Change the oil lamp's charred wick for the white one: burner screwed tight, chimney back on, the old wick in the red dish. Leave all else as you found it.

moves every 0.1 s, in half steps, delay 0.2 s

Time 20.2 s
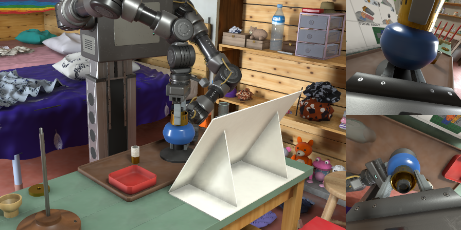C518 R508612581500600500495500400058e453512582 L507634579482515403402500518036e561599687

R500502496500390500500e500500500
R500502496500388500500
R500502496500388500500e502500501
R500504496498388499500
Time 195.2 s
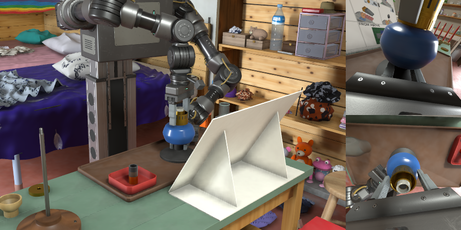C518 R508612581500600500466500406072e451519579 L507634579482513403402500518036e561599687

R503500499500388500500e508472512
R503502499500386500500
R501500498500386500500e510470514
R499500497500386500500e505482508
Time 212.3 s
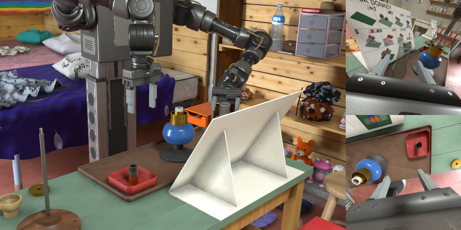C518 R478593552500600500429500429075e423504571 L547608600482520404402500518070e595569711

L493506474
L498502489
hold
hold
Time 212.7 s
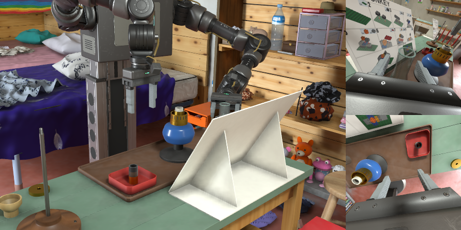C518 R478593552500600500429500429075e423504571 L546610592482520404402500518070e593570705

L499498502500500500461
hold
hold
hold
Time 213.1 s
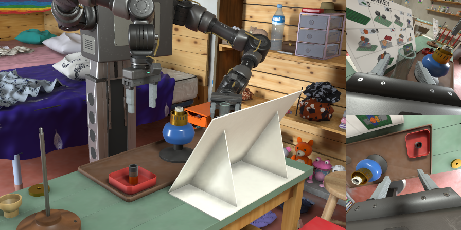C518 R478593552500600500429500429075e423504571 L546610592482521404402500518057e593569705

hold
hold
hold
L500500500500500500492
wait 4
L500488500
L500472500
L500454500
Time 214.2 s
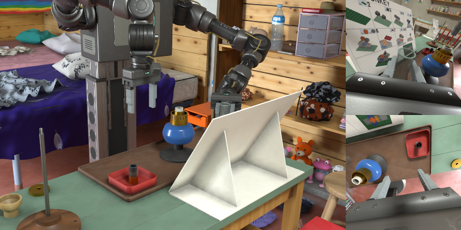C518 R478593552500600500429500429075e423504571 L546610592482521404402500518036e593569705

L500448500
L499454502
L500466500
L500482500
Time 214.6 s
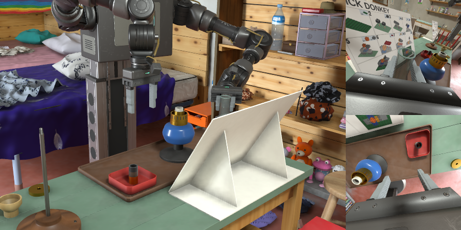C518 R478593552500600500429500429075e423504571 L546600592482521404402500518036e596564706

hold
hold
hold
L489478496
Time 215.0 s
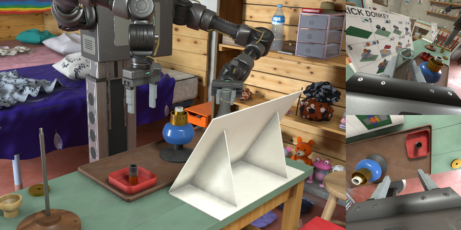C518 R478593552500600500429500429075e423504571 L546598592482521404402500518036e596562706

L476454491
L464428487e502456471
L456412486e502440462
L453404484e499436459
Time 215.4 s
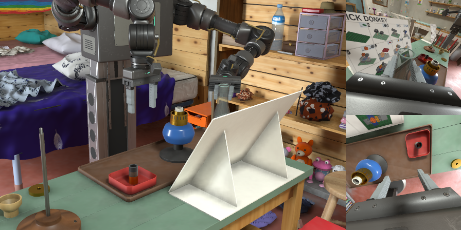C518 R478593552500600500429500429075e423504571 L542589590482520404402500518036e596558703

L450404481
L448410480
L440418477
L429444473
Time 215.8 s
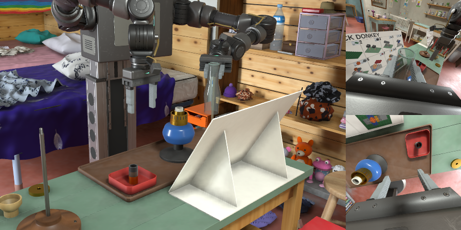C518 R478593552500600500429500429075e423504571 L531569586482520404402500518036e595544693

L418468469e456468423
L414488467e451480421
L421504470e451502432
L443518481e462522453
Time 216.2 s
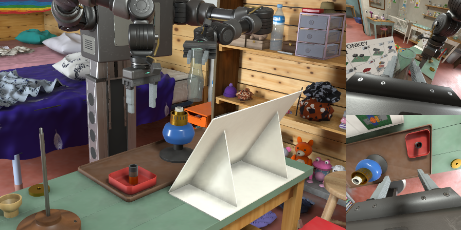C518 R478593552500600500429500429075e423504571 L515561580482521404402500518036e587536678

L468528490e476530474
L486536497
L496532499
L500522500
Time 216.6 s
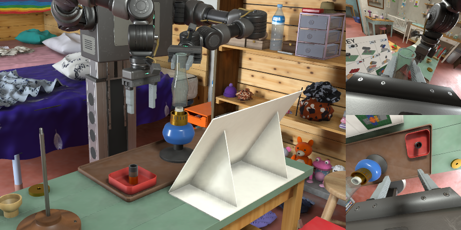C518 R478593552500600500429500429075e423504571 L506566577482521404402500518036e581542671

hold
hold
hold
hold
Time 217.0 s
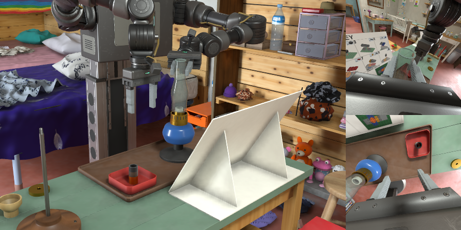C518 R478593552500600500429500429075e423504571 L506569577482521404402500518036e580545671

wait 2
L499500502
L501502503
L501508503
L499512502
L500514500
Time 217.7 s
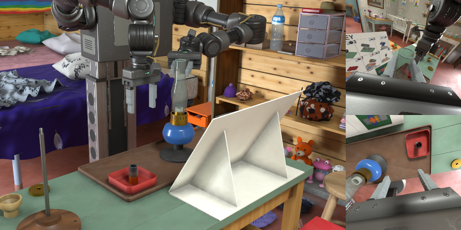C518 R478593552500600500429500429075e423504571 L507570577482521404402500518036e581545672

L500512500
L499508502
hold
hold
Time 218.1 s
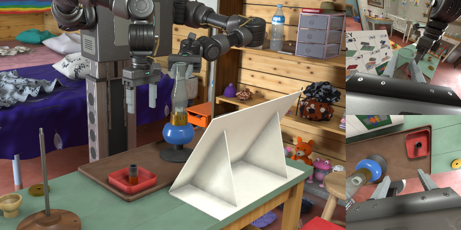C518 R478593552500600500429500429075e423504571 L507573577482521404402500518036e580548672

hold
L500508500
L500516500
L500518500
L499512502
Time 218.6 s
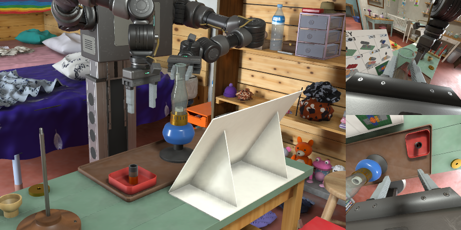C518 R478593552500600500429500429075e423504571 L507574577482521404402501518036e580549672

L499506502
hold
L500500500
hold
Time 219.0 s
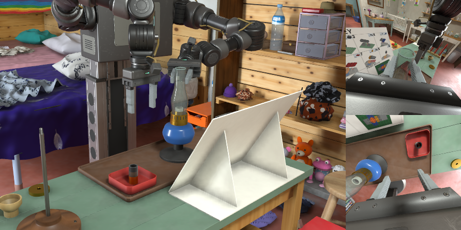C518 R478593552500600500429500429075e423504571 L506576577482520404402500518036e580551672

L500500500502500501534
hold
L500500500500500500500
hold
hold
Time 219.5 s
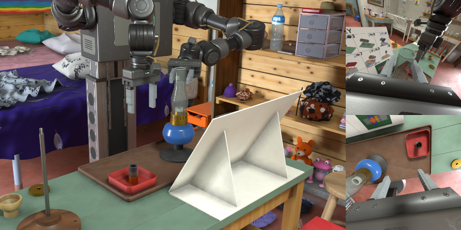C518 R478593552500600500429500429075e423504571 L507576577482521404402500518065e580551672

hold
L500500504
L503494527
L508488552
L516482581e536498546
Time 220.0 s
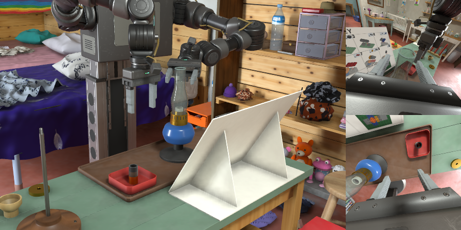C518 R478593552500600500429500429075e423504571 L507576579482521404402500518070e581551673

L520478600e542504559
L520478604e541516567
L518480599e535526567
L513484578e525530559
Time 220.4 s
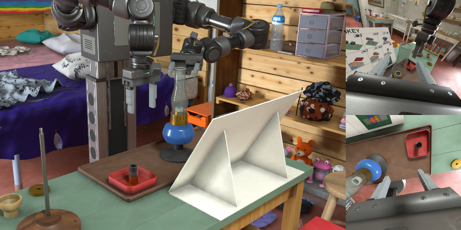C518 R478593552500600500429500429075e423504571 L510572596482521404402500518070e589552685

L509488550e514526537
L505494526
hold
hold
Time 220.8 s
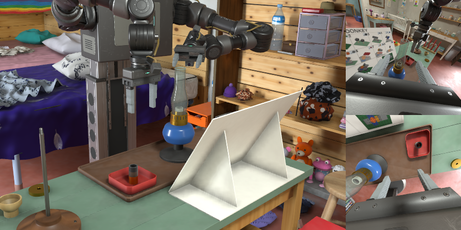C518 R478593553500600500429500429075e423504571 L513569610482521404402500518070e593556694

hold
hold
hold
hold
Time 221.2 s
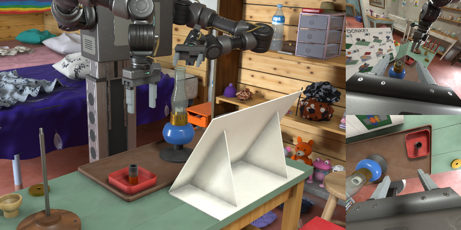C518 R478593552500600500429500429075e423504571 L513569611482521404402500518070e593556694

hold
hold
hold
hold
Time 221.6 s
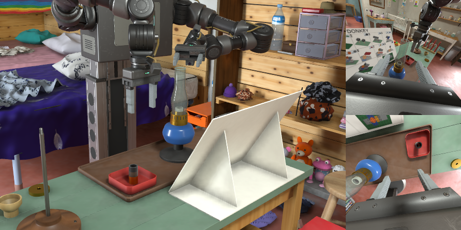C518 R478593552500600500429500429075e423504571 L513569611482521404402500518070e593556694

hold
hold
hold
hold
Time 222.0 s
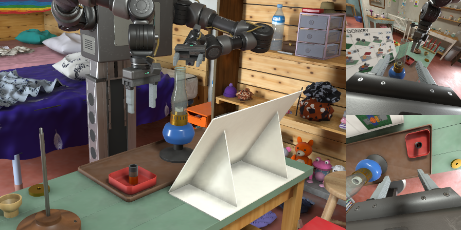C518 R478593552500600500429500429075e423504571 L513569611482521404402500518070e593556694

done
